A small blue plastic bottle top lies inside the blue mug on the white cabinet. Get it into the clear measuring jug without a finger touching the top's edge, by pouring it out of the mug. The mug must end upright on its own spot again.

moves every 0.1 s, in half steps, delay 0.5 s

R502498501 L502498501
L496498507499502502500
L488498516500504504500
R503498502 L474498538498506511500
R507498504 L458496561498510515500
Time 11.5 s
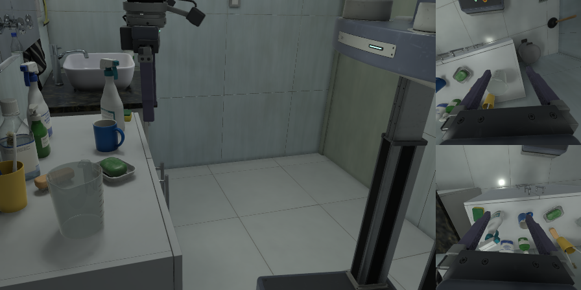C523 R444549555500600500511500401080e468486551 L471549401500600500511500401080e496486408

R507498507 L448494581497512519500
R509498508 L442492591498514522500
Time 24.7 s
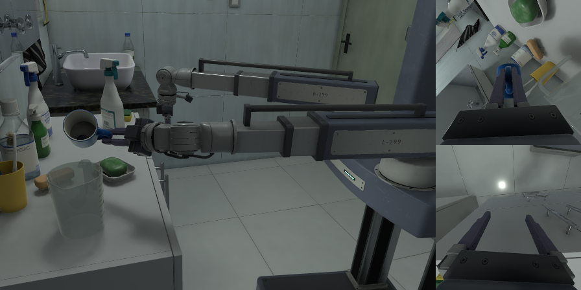C523 R457632569500600500511500401080e481570562 L433582452416520551486582445013e511570424

L501494498
L500496500
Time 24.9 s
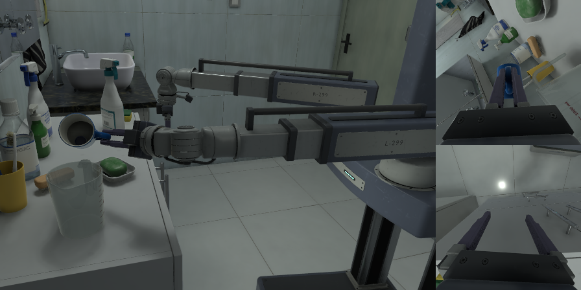C523 R457632569500600500511500401080e481570562 L434580446416517552489588454013e511570419

hold
hold
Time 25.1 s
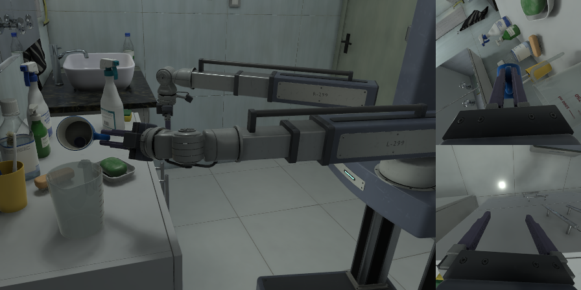C523 R457632569500600500511500401080e481570562 L435579444416515552491591460013e512570417

L503494495504500500500
L504490490511498498500
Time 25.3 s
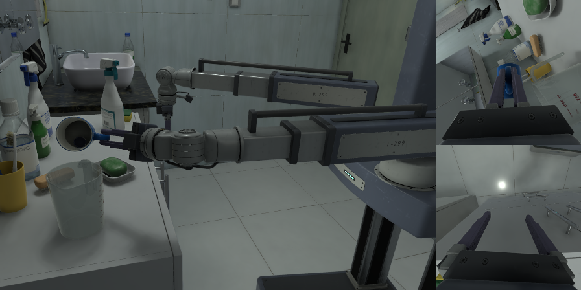C523 R457632569500600500511500401080e481570562 L435579444416515552491591460013e512570417

L505484482520498494500
L507480478529498492500
L506476480535498489500
L506476487538498489500
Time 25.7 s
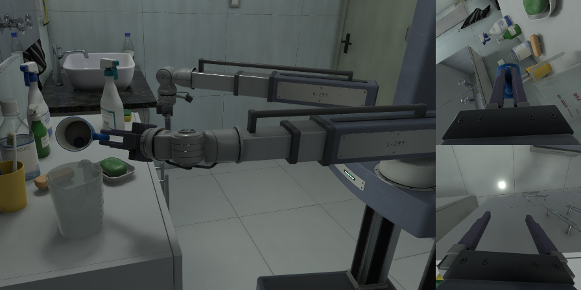C523 R457632569500600500511500401080e481570562 L435579444416515552491591460013e512570416

L504476490538498489500
L504476490538500489500
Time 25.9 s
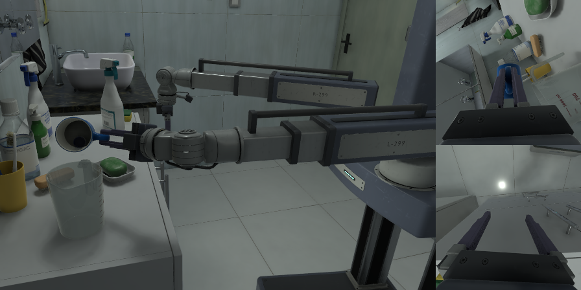C523 R457632569500600500511500401080e481570562 L435578443416514552493593465013e512570415

L503476488538500489500
L501476487538500489500
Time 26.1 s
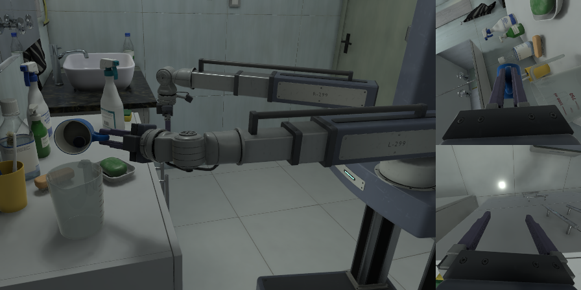C523 R457632569500600500511500401080e481570562 L436577440416511553497597475013e513570413

L501474487538498489500
L501474484538498489500
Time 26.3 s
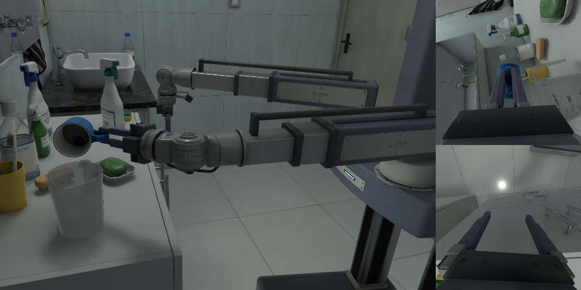C523 R457632569500600500511500401080e481570562 L436575439416508554502599489013e513570412

L500476481538500489500
L499476480538500489500
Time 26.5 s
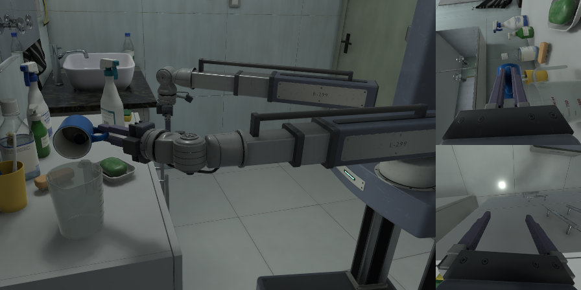C523 R457632569500600500511500401080e481570562 L436573438416504554507600502013e513570410

L500476478538498489500
L500476478535498489500
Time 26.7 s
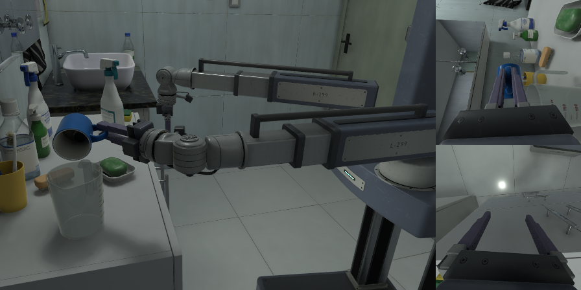C523 R457632569500600500511500401080e481570562 L436570437416501555512598516013e513570409

L500478478535500489500
L499480480533500490500
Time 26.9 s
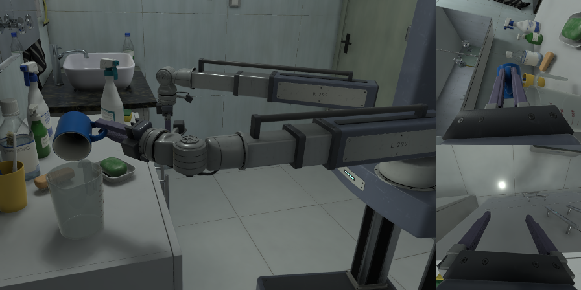C523 R457632569500600500511500401080e481570562 L436568435416498554516594529013e513570408

L500484486523500493500
L501488491515498498500
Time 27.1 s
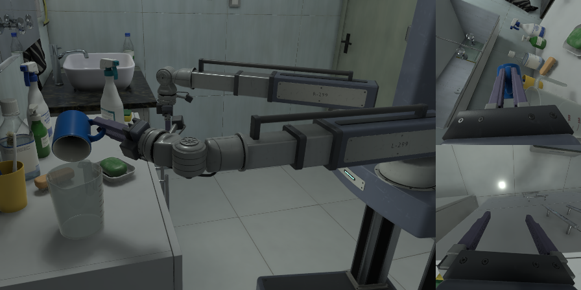C523 R457632569500600500511500401080e481570562 L436566433416495553520589541013e513570407

L500492496507500500500
hold
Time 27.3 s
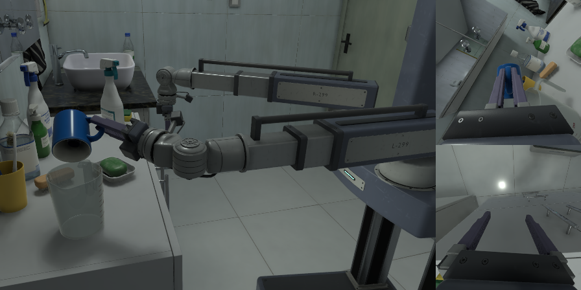C523 R457632569500600500511500401080e481570562 L436564431415491552524582552013e513570406

L501496498502500501500
hold
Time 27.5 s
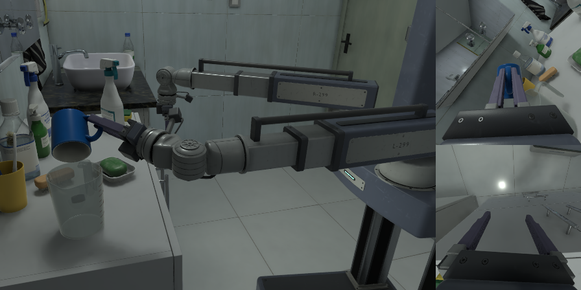C523 R457632569500600500511500401080e481570562 L436563429415489551527575561013e513570405

hold
L501496506495500504500
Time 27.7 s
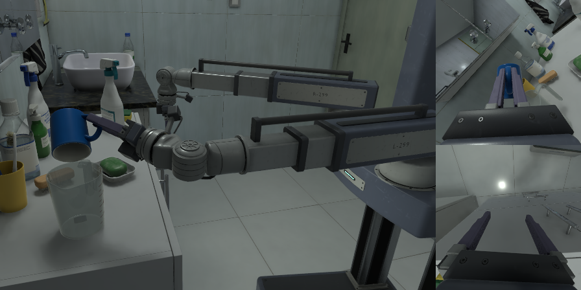C523 R457632569500600500511500401080e481570562 L436562428414488550527572564013e513570405

L500496514490500508500
L502498527481502511500
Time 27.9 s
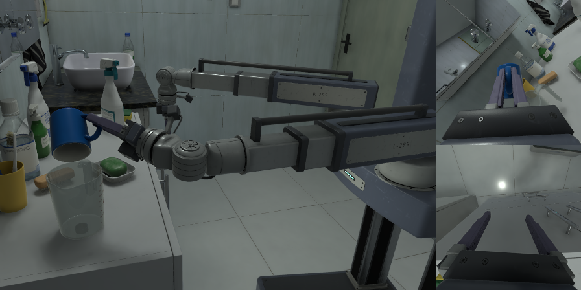C523 R457632569500600500511500401080e481570562 L435562428414488550528571564013e513570404

L501500539473504516500
L502504549468504517500
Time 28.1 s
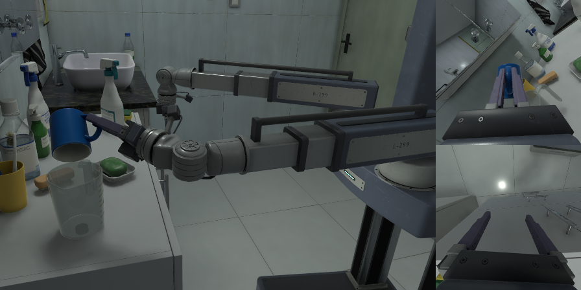C523 R457632569500600500511500401080e481570562 L436562428414488550528571565013e513570405

L502506553467504519500
L500510559465504518500
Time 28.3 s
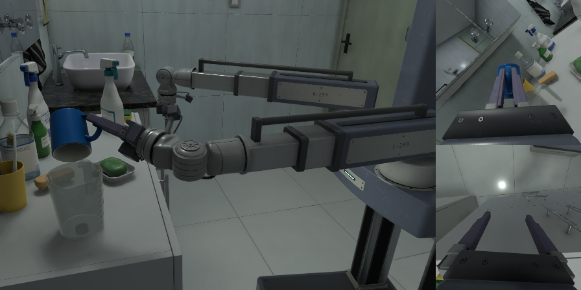C523 R457632569500600500511500401080e481570562 L436562429414488550527573563013e513570405

L498512563463504517500
L496516566463504517500
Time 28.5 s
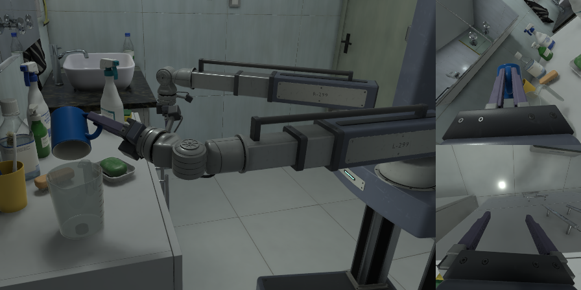C523 R457632569500600500511500401080e481570562 L436563432415489552524578557013e512570407

L496518569463506517500
L495520571464506515500
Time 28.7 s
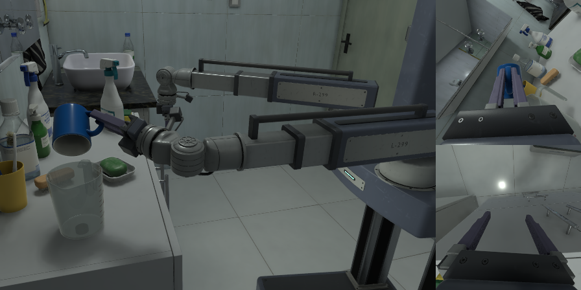C523 R457632569500600500511500401080e481570562 L435564437417490554520586547013e512570411

L495522575463506514500
L494524577463506514500
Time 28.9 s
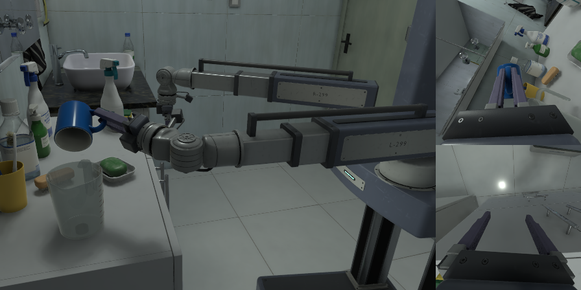C523 R457632569500600500511500401080e481570562 L435565443418492556516592536013e511570415

L494526577463506514500
L494528577463506514500
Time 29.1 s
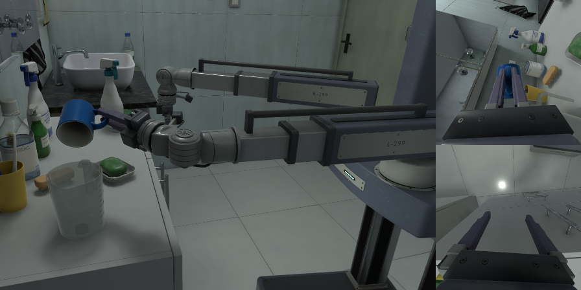C523 R457632569500600500511500401080e481570562 L434567450419495559511597523013e509570419

L494528577463506514500
L492530576464506512500
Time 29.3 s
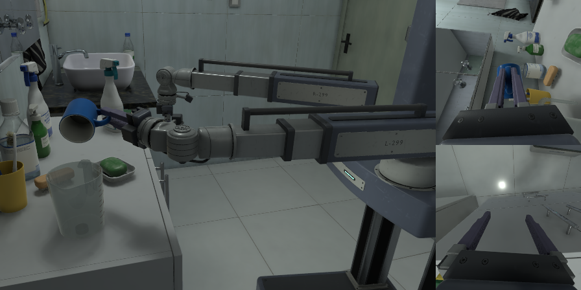C523 R457632569500600500511500401080e481570562 L434569457420499561507599510013e508570425

L492530576462506511500
L492530576462506511500
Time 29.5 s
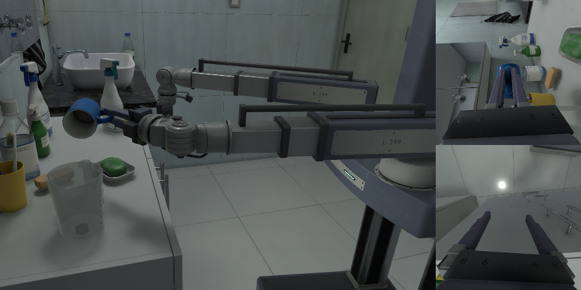C523 R457632569500600500511500401080e481570562 L433572465422504562502600497013e506570430

L492530576462506511500
L491530573462508511500
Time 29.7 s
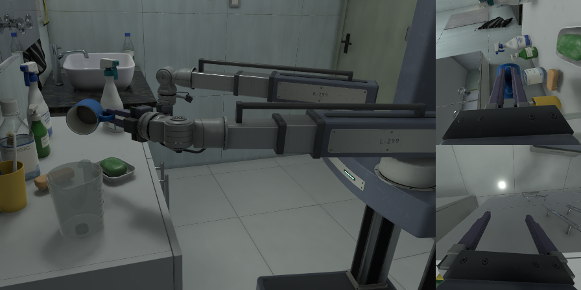C523 R457632569500600500511500401080e481570562 L432576473423509563498598483013e505570437

L491530570462508511500
L493532567462508511500
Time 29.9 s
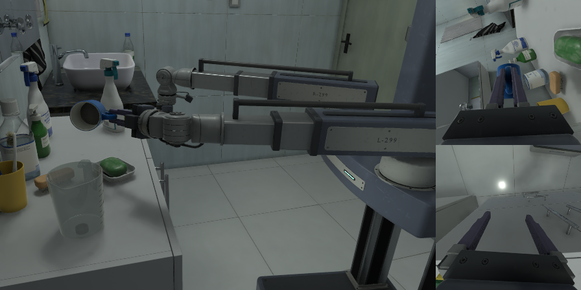C523 R457632569500600500511500401080e481570562 L431579481424515563494595470013e503570443

L493532562463508510500
L494532558464508508500
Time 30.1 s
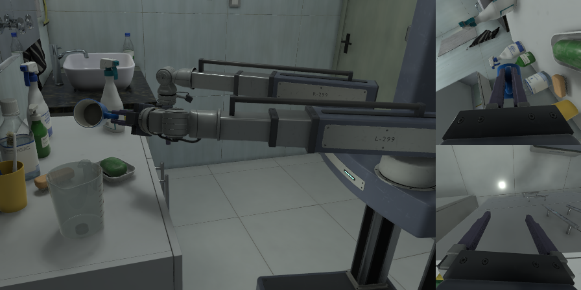C523 R457632569500600500511500401080e481570562 L430583489424520562489590458013e502570450

L493532552462508507500
L494534543462510507500
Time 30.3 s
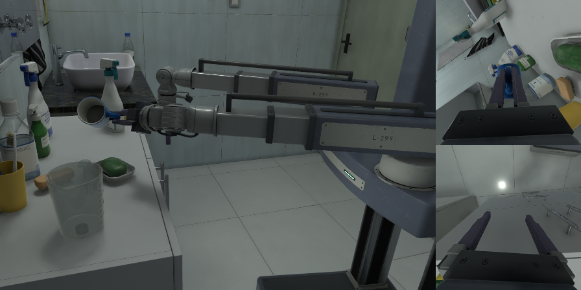C523 R457632569500600500511500401080e481570562 L429586497425526561485583446013e500570457

L495536537461510506500
L495536526462510504500
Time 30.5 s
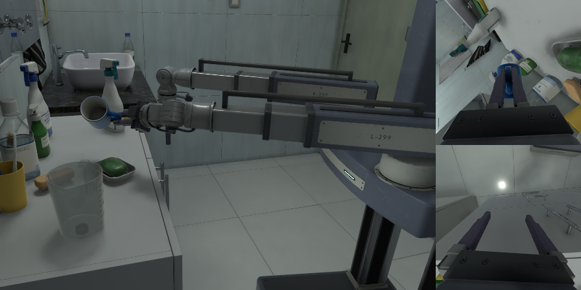C523 R457632569500600500511500401080e481570562 L428590504426532559481574436013e498570464

L497536519463508502500
L498536511462508500500
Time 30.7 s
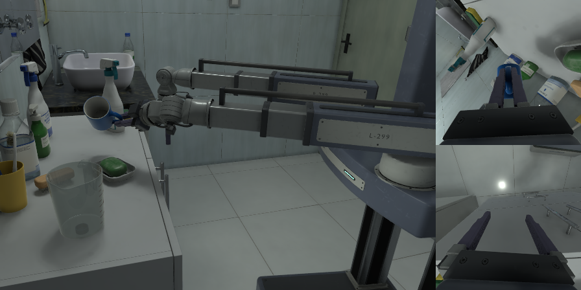C523 R457632569500600500511500401080e481570562 L427594510427538556477565427013e497570470

L499536509462508500500
L498532503465508499500
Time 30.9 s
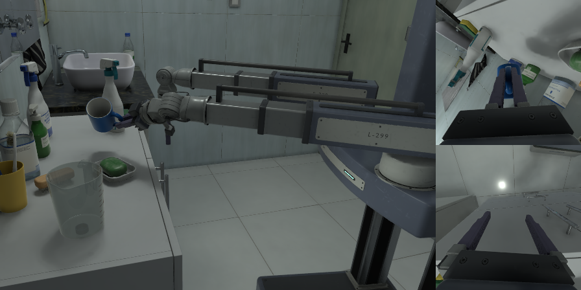C523 R457632569500600500511500401080e481570562 L426598514428544553473553420013e495570475

L499528502468508498500
L499522497471508498500
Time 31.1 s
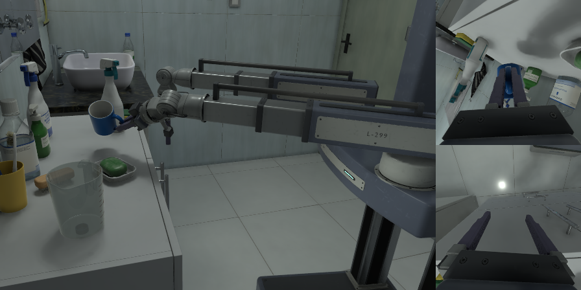C523 R457632569500600500511500401080e481570562 L425602517429551549470542414013e493570480

L501518498475506498500
L501512498479504499500
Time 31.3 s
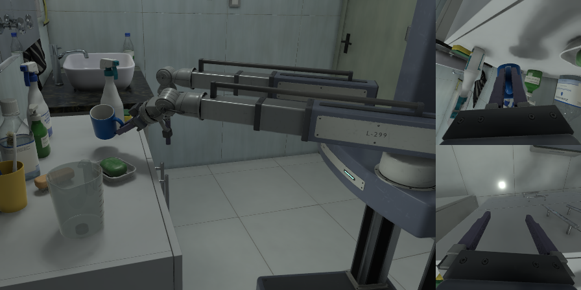C523 R457632569500600500511500401080e481570562 L425606518431558543468530410013e491570484

L501506498486504500500
L502502497490502501500
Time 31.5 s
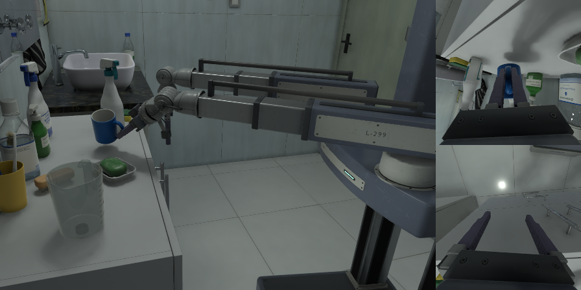C523 R457632569500600500511500401080e481570562 L424610519433564538466518408013e490570487

L501500498494502501500
hold
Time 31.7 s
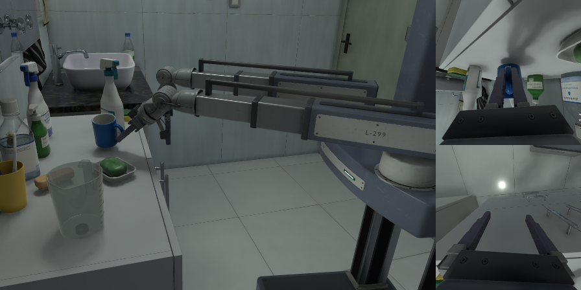C523 R457632569500600500511500401080e481570562 L424612518435568533463509407013e489570490

L501496498
hold
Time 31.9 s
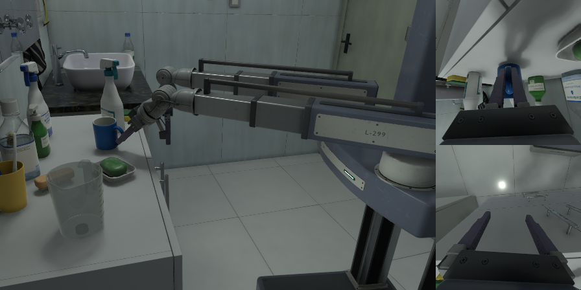C523 R457632569500600500511500401080e481570562 L424614519435571529462503407013e488570491

hold
hold
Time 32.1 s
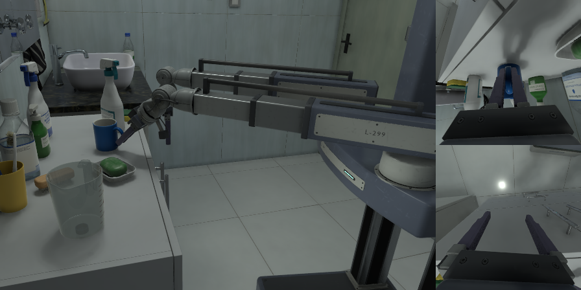C523 R457632569500600500511500401080e481570562 L424615518436572527462500408013e488570492

hold
L501496498500500500513
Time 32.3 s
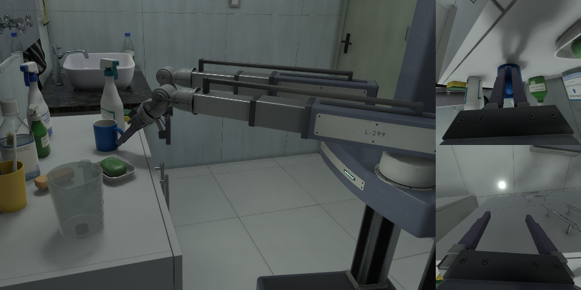C523 R457632569500600500511500401080e481570562 L424615518436572527461500408013e488570492

hold
hold
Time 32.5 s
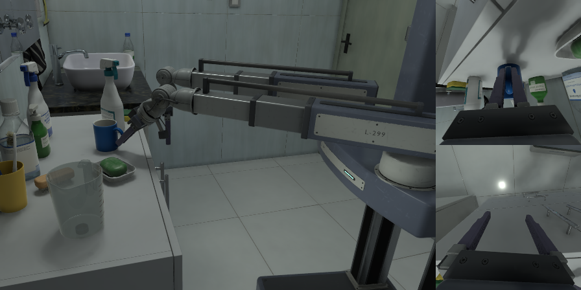C523 R457632569500600500511500401080e481570562 L424615518436572527461500408013e488570492

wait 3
L503496499500500500540
L512492496501500503540
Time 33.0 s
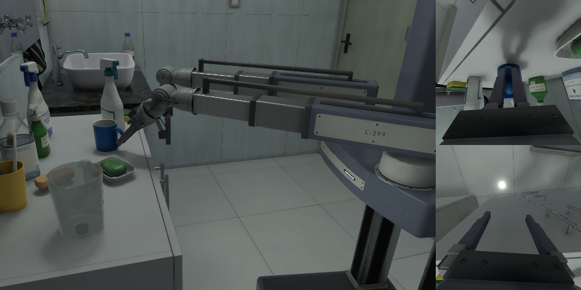C523 R457632569500600500511500401080e481570562 L424615518436572527461500408019e488570492

L524486489503500507540
L546476480507500512536
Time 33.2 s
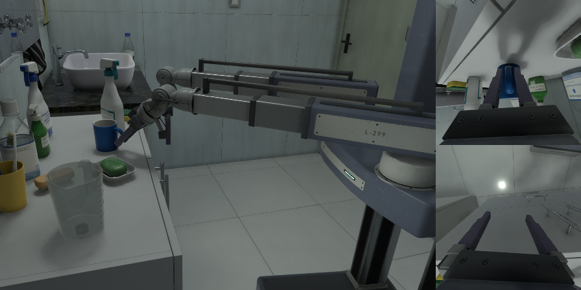C523 R457632569500600500511500401080e481570562 L424615518436572527461500408026e488570492

L563466472508500517500
L573462468509500520500
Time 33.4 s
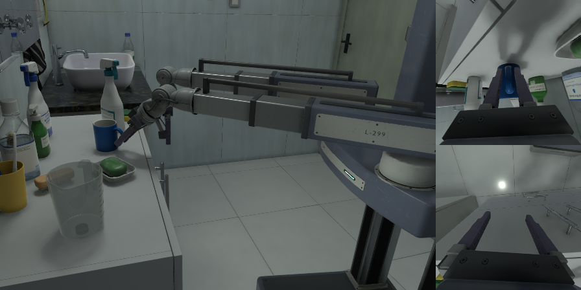C523 R457632569500600500511500401080e481570562 L424615518436572527461500408030e488570492

L569462470507500519500
L551470476506500513500
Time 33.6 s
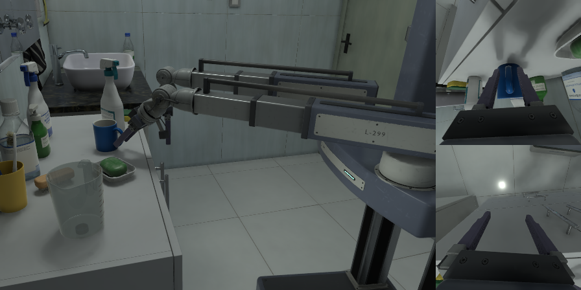C523 R457632569500600500511500401080e481570562 L426614518435571527461500408048e491570491

L531480484505500508500
L514490493502500504500
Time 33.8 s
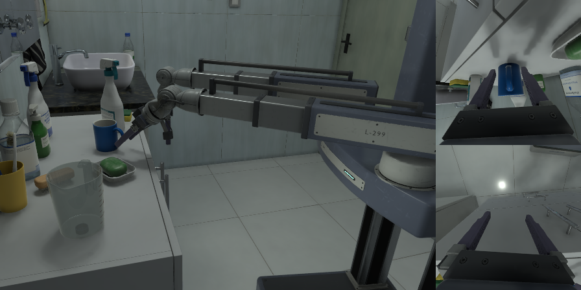C523 R457632569500600500511500401080e481570562 L430612516432567529461500408066e499570487

hold
hold
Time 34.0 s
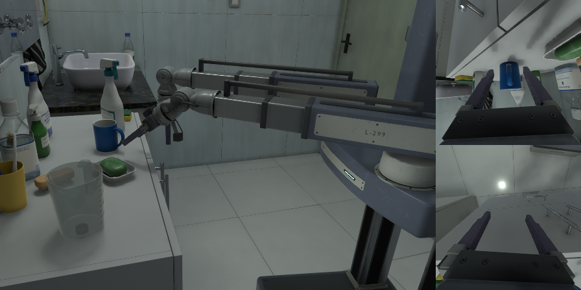C523 R457632569500600500511500401080e481570562 L438608513427561531461500408071e509570483

hold
hold
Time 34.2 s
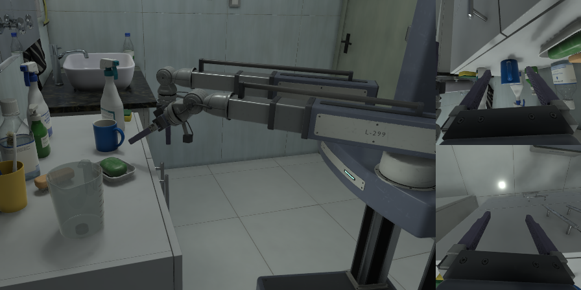C523 R457632569500600500511500401080e481570562 L443606510424557532461500408080e514570481

hold
hold
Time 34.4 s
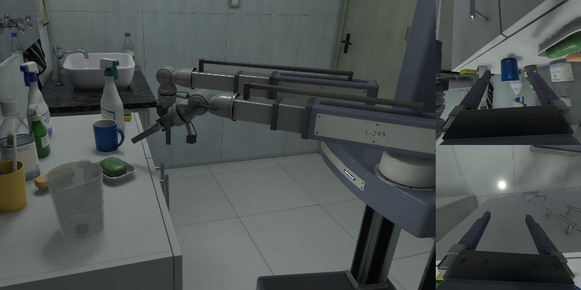C523 R457632569500600500511500401080e481570562 L444605510424556532461500408080e515570481

hold
hold
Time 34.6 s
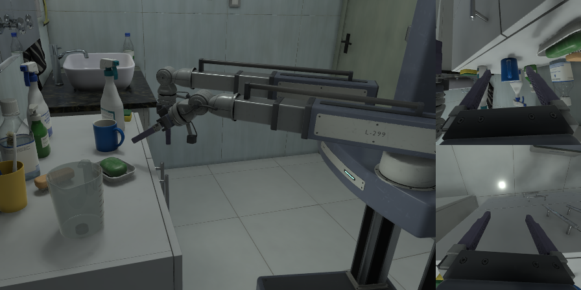C523 R457632569500600500511500401080e481570562 L444605510424556532461500408080e515570481

hold
hold
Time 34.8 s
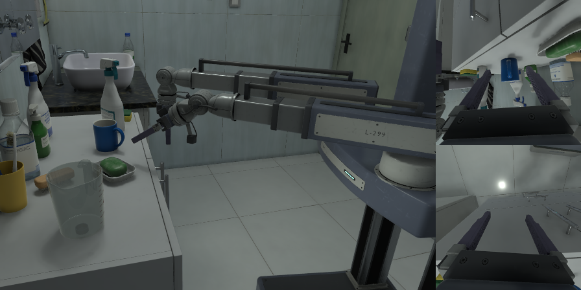C523 R457632569500600500511500401080e481570562 L444605510424556532461500408080e515570481

hold
hold
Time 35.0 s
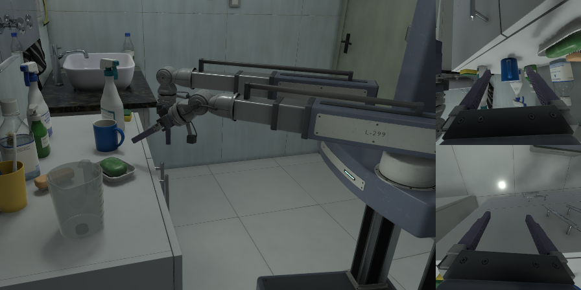C523 R457632569500600500511500401080e481570562 L444605510424556532461500408080e515570481

hold
hold
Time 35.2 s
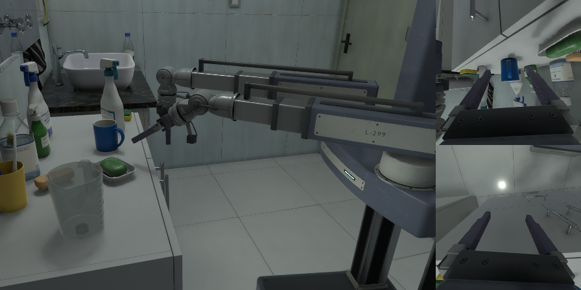C523 R457632569500600500511500401080e481570562 L444605510424556532461500408080e515570481

done
